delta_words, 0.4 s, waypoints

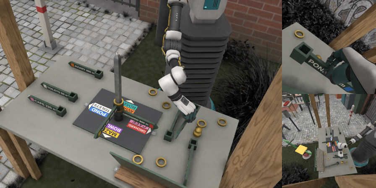R 276 1072 842, 8 99 -8, 87 -11 -48, 5, tips 19 44 122, 23 65 124, 4 63 128, -10 40 66, -22 39 59. Base. Camera 1187, 3 73 68, 100 -4 0

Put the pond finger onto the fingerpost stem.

R left 36 up 156 near 38 cw 10 tipleft 7 close 5t502525486i497484495m500489496r500501500l500500500 B500500500
